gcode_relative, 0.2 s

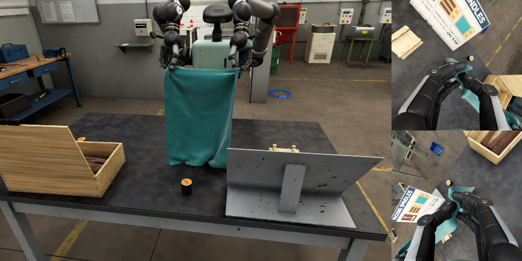R 720 -135 425, 54 1 -84, -59 -70 -39, 3, tips 0 -8 144, 23 0 143, 0 13 147, -23 1 144. L 717 144 420, 53 0 -85, 60 -71 38, 3, tips 0 12 144, 23 8 142, 0 -9 147, -23 2 145. Base. Camera 1713 140 666, -87 -15 -46, -16 99 -3

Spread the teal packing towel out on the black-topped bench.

T1 G91 G1 X1.6 Y0.6 Z-1.1 A0.0 B0.0 C0.0 S0.0
T2 G91 G1 X1.0 Y0.4 Z-0.6 A0.0 B0.0 C0.0 S0.0
M100 (base) -0.1 0.3 0.0
